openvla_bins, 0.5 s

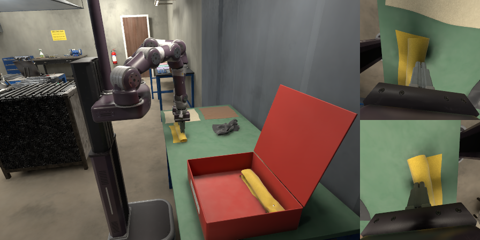R 16 68 1305, 4 92 39, -99 9 -11, 2. L 0 20 1415, 4 92 40, 99 -8 11, 2. Base. Camera 631, -4 -92 -40

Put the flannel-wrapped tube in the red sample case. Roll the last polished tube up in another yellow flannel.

122 133 129 128 128 128 17 122 133 129 128 128 128 16 128 128 128
